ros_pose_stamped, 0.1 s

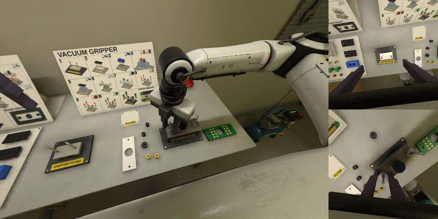R 347 -92 906, 0 0 -100, -76 -65 0, 35. L 401 331 1083, 0 0 -100, 0 -100 0, 128. Base. Head -14 51. Camera 144 -19 1286, 61 -15 -78, -24 -97 0
right_pose: {position: {x: 0.3471, y: -0.0922, z: 0.9056}, orientation: {x: -0.909, y: 0.417, z: 0.001, w: 0.000}}
right_gripper: {position: 0.0347}
left_pose: {position: {x: 0.4007, y: 0.3308, z: 1.0833}, orientation: {x: -1.000, y: 0.000, z: 0.000, w: 0.000}}
left_gripper: {position: 0.1280}
base: {forward: 0.0000, left: 0.0000, turn_left: 0.000}
head: {pan: -0.247, tilt: 0.890}

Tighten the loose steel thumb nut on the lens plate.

right_pose: {position: {x: 0.3471, y: -0.0922, z: 0.9056}, orientation: {x: -0.983, y: 0.184, z: 0.001, w: 0.000}}
head: {pan: -0.247, tilt: 0.887}
